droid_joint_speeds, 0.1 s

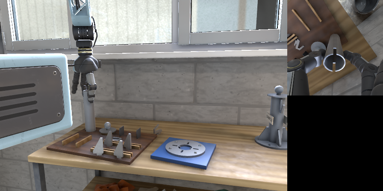R joints -29 49 11 88 -12 44 -22, 664 444 166, 0 0 -100, 39 92 0, 39, tips 0 -34 176, 30 122 160, 0 28 178, -30 121 161. Torso joints 541. Camera 28 -321 340, 79 58 -18, 59 -81 -2

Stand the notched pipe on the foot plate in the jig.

[0.00, 0.00, 0.00, 0.00, 0.00, 0.00, 0.00, 0.85, 0.000, 0.025, -0.011, 0.000, -0.027, 0.021, 0.000, -0.031, -0.024, 0.000, -0.034, 0.023, 0.000]
